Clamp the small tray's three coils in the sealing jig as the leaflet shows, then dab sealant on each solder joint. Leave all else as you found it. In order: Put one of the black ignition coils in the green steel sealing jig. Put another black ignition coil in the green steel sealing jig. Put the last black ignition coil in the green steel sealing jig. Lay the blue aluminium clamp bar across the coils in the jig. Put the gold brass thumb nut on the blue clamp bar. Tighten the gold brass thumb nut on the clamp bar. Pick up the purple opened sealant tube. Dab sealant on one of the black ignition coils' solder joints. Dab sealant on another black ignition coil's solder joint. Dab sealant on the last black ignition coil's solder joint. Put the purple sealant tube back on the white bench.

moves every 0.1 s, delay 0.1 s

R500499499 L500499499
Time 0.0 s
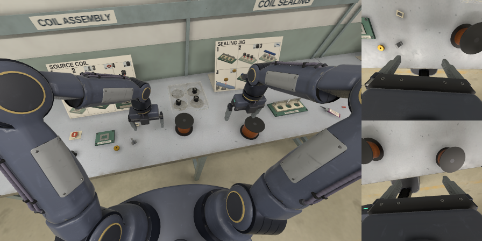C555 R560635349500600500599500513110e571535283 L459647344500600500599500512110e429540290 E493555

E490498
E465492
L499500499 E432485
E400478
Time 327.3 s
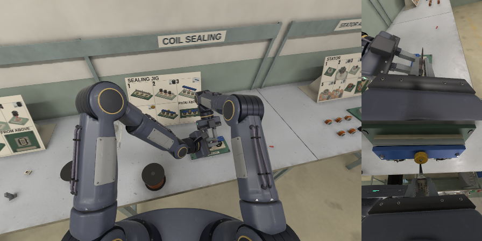C549 R538661353522570432595501531026e544578329 L540653352577548542529532410012e451561318 E500549

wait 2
R500498499 L500497499
R500497499 L500496499500500500514
R500496499 L500495498500500500506
R500496499 L500495498
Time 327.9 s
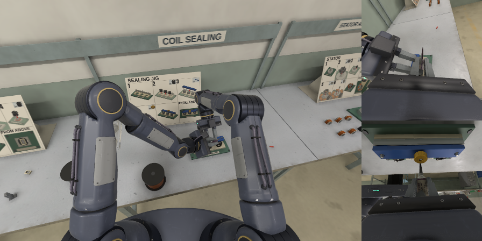C549 R539660353522569432595501531026e544578329 L540652352577548542529532410012e451561318 E500549

R500495499 L500494498
R500495499500500499508 L499495499
hold
hold
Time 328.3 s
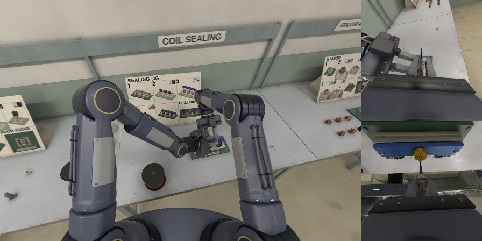C549 R538658353523569432595500531026e544577328 L540650351577548542529532410018e450559317 E500549

R500499499
hold
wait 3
R499500500 L500500500
R499501501 L500502501
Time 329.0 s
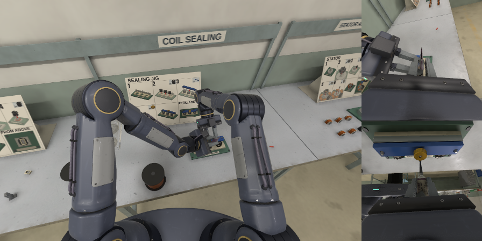C549 R539658353523569432595500531026e544577328 L540650352577548542529532410018e450559317 E500549

R499503501 L499503501
R499503501 L499503500
R500502500 L500502500
R500501499 L500501499
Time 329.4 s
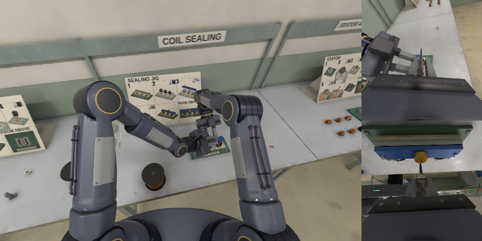C549 R538660354523569432595500531026e543578329 L540652352577548542529532410018e450561318 E500549

hold
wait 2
L500500499
R500500499 L500501499
hold
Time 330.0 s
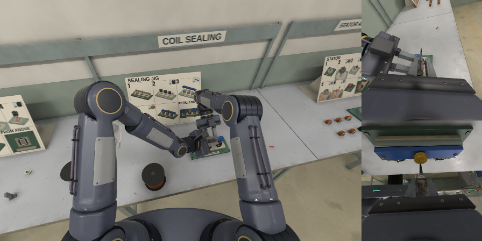C549 R538660354523569432595500531026e543579329 L540652352577548542529532410018e450561318 E500549

R500501499 L499500500
L499500500
R500501499 L500501499
hold
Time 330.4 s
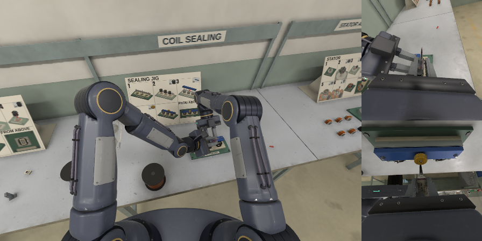C549 R538661354523569432595500531026e543579329 L540653353577548542529532410018e450561319 E500549

R500499499 L500499499
hold
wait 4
R499498499 L500497499
R499496499 L499495499
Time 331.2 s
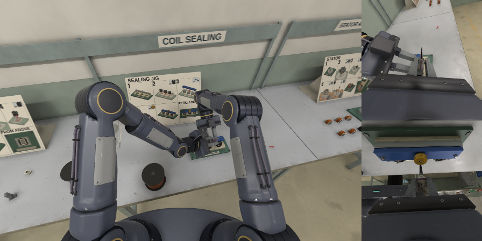C549 R538661354523569432595500531026e543579329 L540653352577548542529532410018e450561319 E500549

R498493498 L498493498
R495492498 L496492497
R489493497 L490493496
R484495496 L484496495
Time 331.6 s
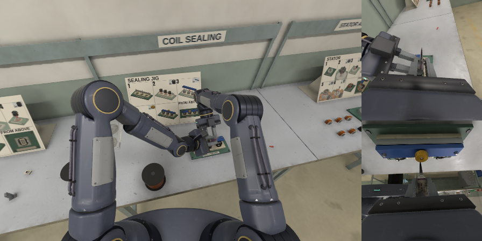C549 R537658354523569432595500531026e543578329 L539650352577548542529532410018e449560317 E500549

R480497495 L480497495
R479499494 L478498494
R481501494 L480501495
R483502495 L484503495
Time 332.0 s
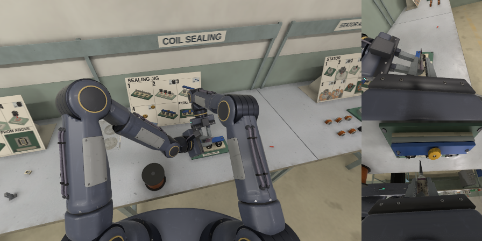C549 R531657352523569432595500532026e539577328 L533649351577548542529532410018e442558315 E500549

R489503497 L490504496
R495503498 L495504498
R498502498501501501500 L498504499
R499501498
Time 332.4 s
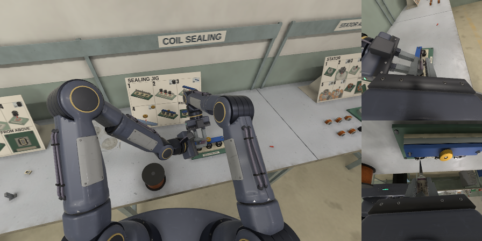C549 R525659351523569432595500531026e537578328 L527651349577547542529532410018e438559316 E500549

R500500499500500500500 L500500499
L501500499
hold
hold
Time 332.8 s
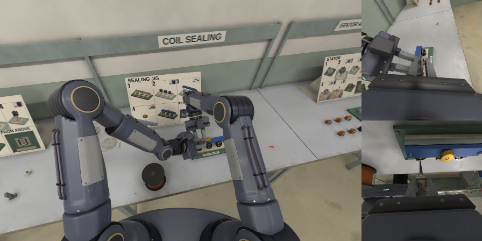C549 R524659351522570432595500531026e537578328 L526651349577547542529532410018e438559316 E500549

hold
R501500499500500500505
R502500498 L501500499500500500496
hold
R501500499
L500499500501500500506
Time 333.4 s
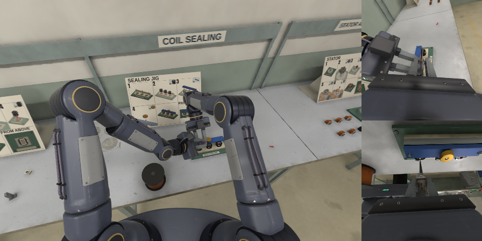C549 R525659351522570432595500531026e537578328 L527652349577548542529532410018e438559316 E500549

L500499499500501500496
hold
L500499499500500500496
hold
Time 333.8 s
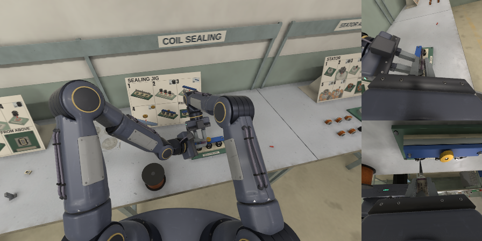C549 R525660351522569432595500531026e537578328 L527652349578548541529532410013e438560316 E500549

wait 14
L501499499500500500504
hold
hold
hold
hold
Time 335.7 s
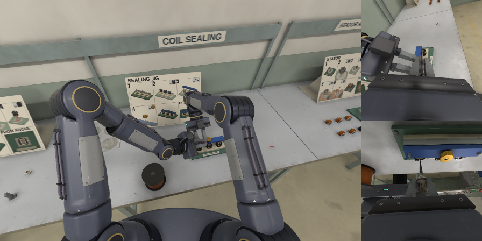C549 R525660351522569432595500531026e537578328 L527652349577548542529532410012e438559316 E500549

L500499499
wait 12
R500500499
R500501499 L500500499
hold
L499500500
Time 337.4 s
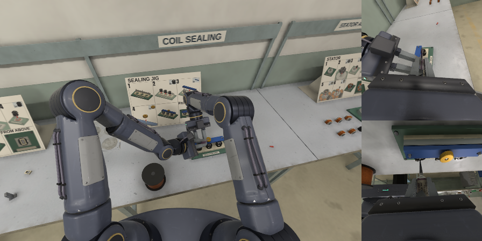C549 R525660351522569432595500531026e537579328 L527652349577548542529532410011e438560316 E500549

hold
R500500498
L500499499
hold
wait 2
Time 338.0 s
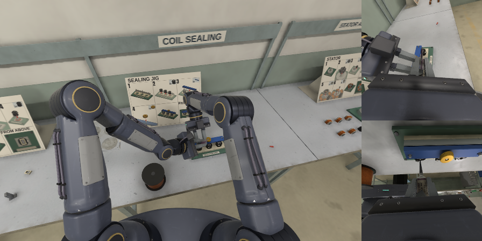C549 R525660351522570432595500531026e537579328 L526652349577548541529532410011e438560316 E500549

L500500500
R501501499
R500501498 L499501499
R500501498 L499501499
R500501498 L499501499
L500501500
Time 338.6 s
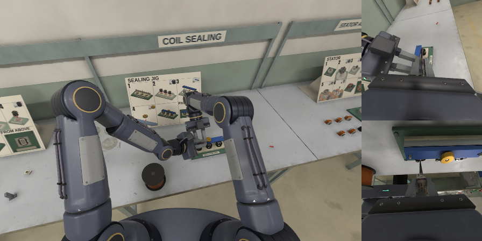C549 R525660351522570432595500531026e537579328 L526653349578548541529532410011e438560317 E500549

R501501499
R500499499 L500499499
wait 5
R501500499500500500508 L500500499500500500515
L501500500
hold
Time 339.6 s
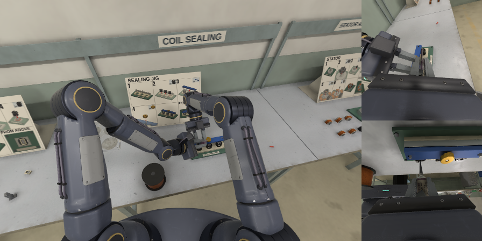C549 R525661351522570432595500531026e537579328 L526653349578548542529532410011e438560317 E500549

hold
hold
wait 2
L499499498
L498498497
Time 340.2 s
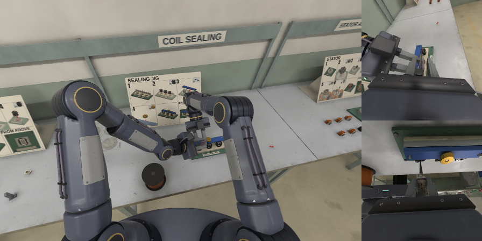C549 R525661351522569432595500531026e537579328 L526653350577548542529532410026e438560317 E500549

L496497497
L494495496
L490494494
R500499498 L488493492
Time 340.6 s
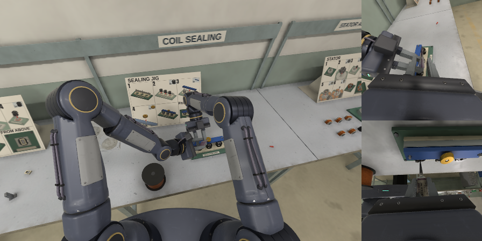C549 R525661351522569432595500531026e537579328 L524651349577548542529532410026e436559316 E500549

R500498498 L487492491
R500497499 L487491491
R500496499 L488492492
R500495499 L490494493
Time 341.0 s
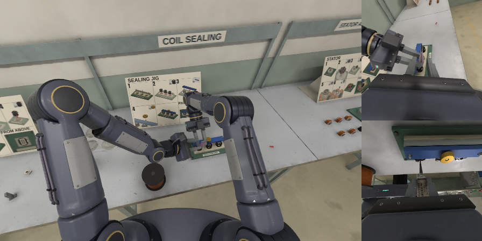C549 R525660351522570432595500531026e537579328 L519648345577548542529532410026e431556312 E500549

R500494499 L493495495
R500493499 L495496496
R500494499 L498497497
R500495499
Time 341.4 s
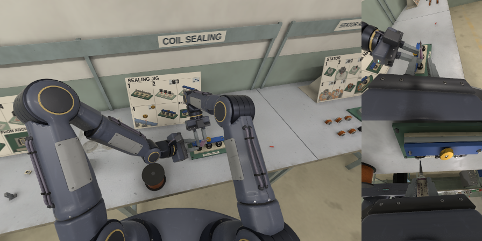C549 R525658351522570432595500531026e537578328 L516647344577548542529532410026e428554309 E500549

hold
hold
hold
R510495500 L497497498501500500505
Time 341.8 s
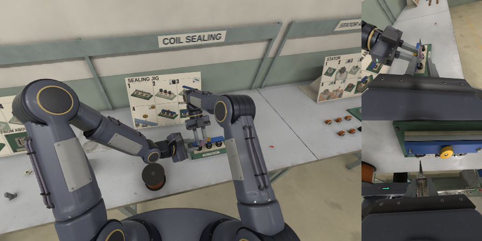C549 R525657351522570432595500531026e537577327 L516646343577548542529532410026e428554309 E500549

R522491501 L493494496501500500507
R535490503 L489491493
R545493504 L487489492500500500507
R549496504 L485489492
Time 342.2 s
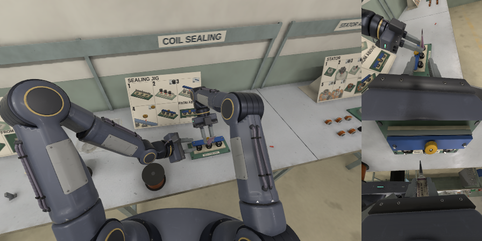C549 R533654352522570432595500531026e542574327 L513644342577547542529533410033e425552306 E500549

R549498504500499500500 L484488492500500500505
R544499503500495499500 L484488491
R540499500499491499500 L484488490500500500504
R537499498498487499500 L486489491
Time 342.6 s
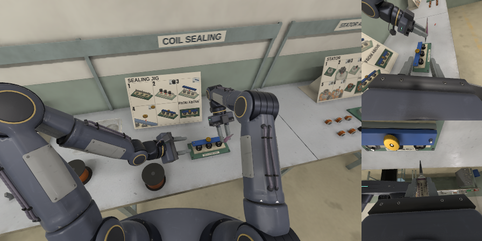C549 R555654354525569432594500535026e551573327 L505639338577547542529532410048e418549298 E500549

R536500497497485499500 L488490492
R534501497497484498500 L491493494
R531502496497483498500 L494495496
R528502496497483498500 L498497497
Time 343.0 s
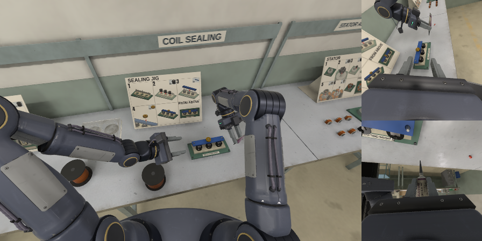C549 R570654353541566437584501555026e554572326 L501636336577548542529532410048e413546290 E500549

R526502497498483499500 L499498498500500500505
R522503498500485501500 L500499499
R519504498502488503500
R515505498506493507500
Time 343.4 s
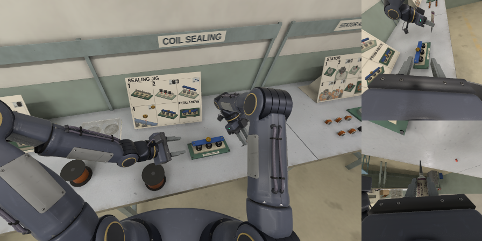C549 R579655352554564445570502571026e556568324 L500635336577548542529532410048e413546288 E500549

R513506498509497511500 L501500499500500500497
R512505499510499513500
R511505499511499514500
R511505499511499514500
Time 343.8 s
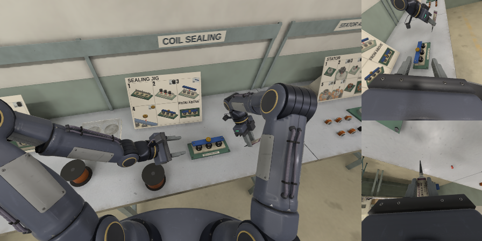C549 R586658352546578458565503576026e563562318 L500635336577548542529532410053e413546288 E500549

R511505499511499514500
R510504500511499513500
R508504500511499513500
R508504499510498514500
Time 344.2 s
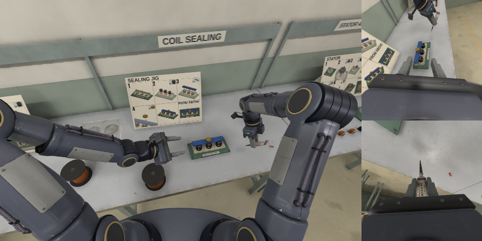C549 R590660352529591472563504578026e573556310 L500635336577548542529532410050e412546288 E500549

R508505499510498514500
R507505500511499513500
R506504500511499513500
R506504501511499514500
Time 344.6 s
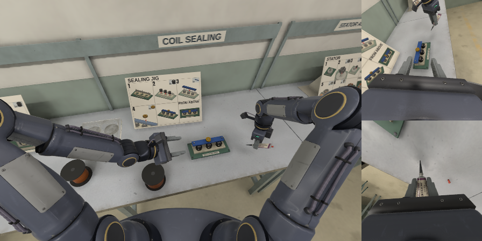C549 R593663352511599487560504580026e583553302 L500635336577548542529532410050e412546289 E500549

R506505501511499514500
R505506501511499513500
R504505501511499513500
R503505501511499513500
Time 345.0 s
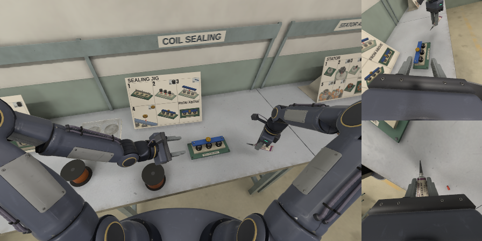C549 R596665353491600502558503581026e592554295 L500635336577548542529532410050e412546289 E500549

R502506500511499514500
R500507500510498514500
R500508501510498513500
R499509501511499514500
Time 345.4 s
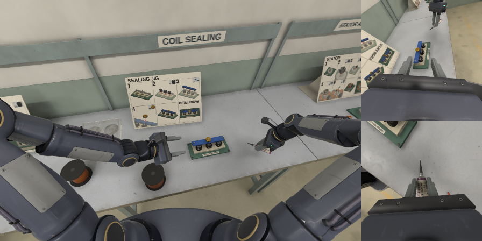C549 R597668354472594517556502583026e602558289 L500635336577548542529532410050e412546289 E500549

R498509501511499513500
R498511501509499511500 L499499499
R498513500506500507500
R498516499503500504500
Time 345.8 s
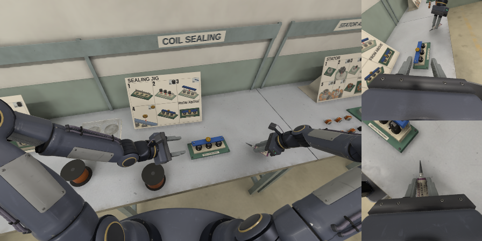C549 R594675354456585529555500583026e610569282 L497637336578548541528532410050e409548290 E500549

R498517499
R499513500
R499508499
R499504499
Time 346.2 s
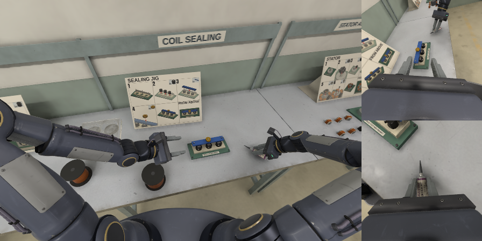C549 R596680354454583530555500584026e617573283 L500635336577548542529532410050e412546288 E500549

R499502499
hold
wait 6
R499499500500500500515
R499499500500500500510
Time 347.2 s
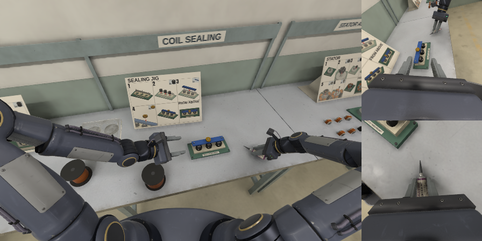C549 R596681354454584530555500584026e617574284 L500635336577548542529532410050e412546288 E500549

hold
hold
hold
hold
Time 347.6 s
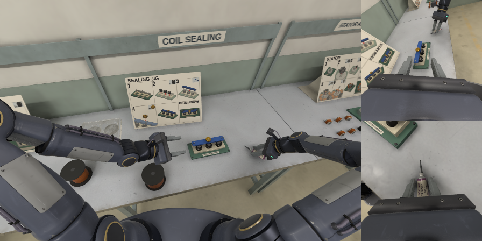C549 R596681355454584530555500584036e617574284 L500635336577548542529532410050e412546288 E500549

R499499499501500500506
hold
R499499499500500500500
hold
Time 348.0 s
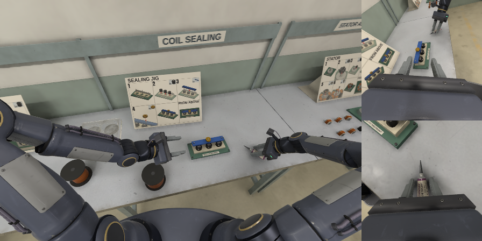C549 R596681355454583530555500584042e617574284 L500635336577548542529532410050e412546289 E500549

R500498499500500500504
R501495499
R502490498500500500504
R503485496
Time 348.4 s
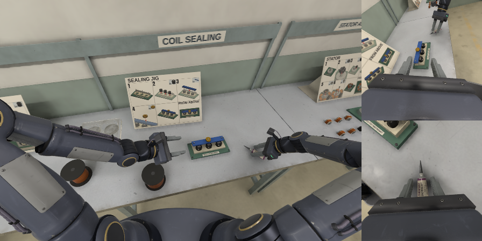C549 R596679354454583530555500584050e617574284 L500635336577548542529532410050e412546288 E500549

R505479494
R507471494
R508464493
R508458492
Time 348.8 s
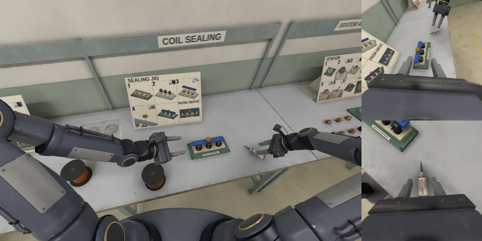C549 R598671353454583530555500584050e615568280 L500635336577548542529532410050e412546288 E500549

R508457492
R507457494
R505464496
R503471497
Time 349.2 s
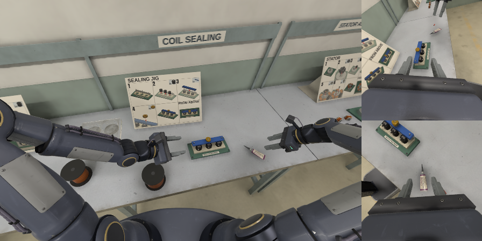C549 R600654349454583531555500583050e607560272 L497637336578548541528532410050e409548290 E500549

R501482497500500500500
R500491498
hold
hold
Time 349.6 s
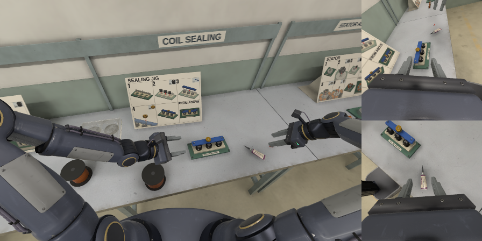C549 R600648349454584531555500583050e603555270 L497637336578548541528532410050e409548290 E500549

hold
hold
hold
hold
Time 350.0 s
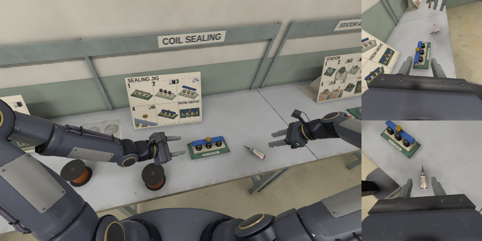C549 R603646349454583530555500584050e607554271 L500635336577548542529532410050e412546289 E500549

hold
hold
hold
hold
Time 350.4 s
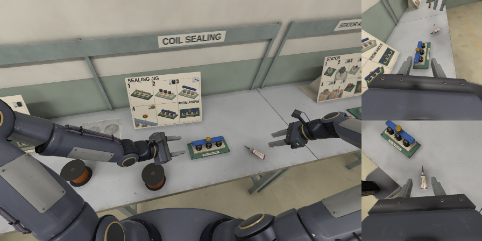C549 R603646349454583530555500584050e607554271 L500635336577548542529532410050e412546289 E500549

done
